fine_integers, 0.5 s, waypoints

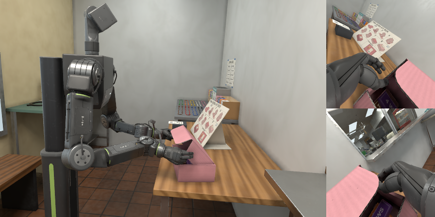R 508 -169 129, 90 37 -22, 38 -92 0, 0, tips 15 34 104, 20 45 105, 8 46 105, -9 36 47, -18 35 43. L 484 82 128, 88 -42 -22, -43 -90 0, 22, tips 13 -20 105, 22 -55 106, 6 -55 105, -9 -36 49, -18 -34 44. Base. Camera 314 -1077 503, 7 98 -19, 100 -6 4
50787,-16860,12930,-22361,-4445,-17877,0,1541,3391,10390,1982,4547,10504,754,4595,10465,-888,3571,4685,-1828,3482,4263,48398,8229,12808,22072,-4991,17550,2223,1311,-2031,10453,2152,-5533,10562,633,-5496,10515,-883,-3561,4901,-1809,-3396,4384,0,0,0

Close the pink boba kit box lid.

50867,-16686,12742,-22317,-4541,-17772,0,1357,5643,9281,1730,3450,10013,464,3381,9854,-907,3593,4653,-1793,3480,4263,48173,12683,15556,21664,-8275,15355,3548,1254,-1476,10417,2110,-6328,10500,574,-6348,10514,-861,-3361,5479,-1821,-3313,4835,-4,-13,0
